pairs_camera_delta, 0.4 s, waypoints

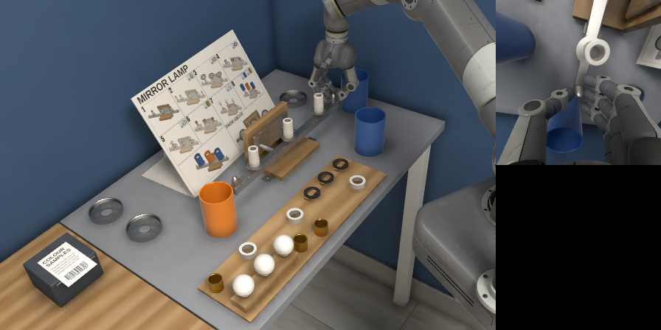R 249 -206 1600, 6 77 64, -87 -28 41, 15, tips 0 -19 176, 30 16 177, 0 19 179, -30 15 178. Base. Camera 948, -9 -78 -62

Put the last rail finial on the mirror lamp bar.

position x=-2 y=-7 z=-6 grip=+7 thumb thumb_x=+0 thumb_y=-4 thumb_z=+0 index index_x=+0 index_y=+4 index_z=+0 middle middle_x=+0 middle_y=+4 middle_z=+0 ring ring_x=+0 ring_y=+4 ring_z=+0 | base forward=+0 left=+0 turn_left=+0.0
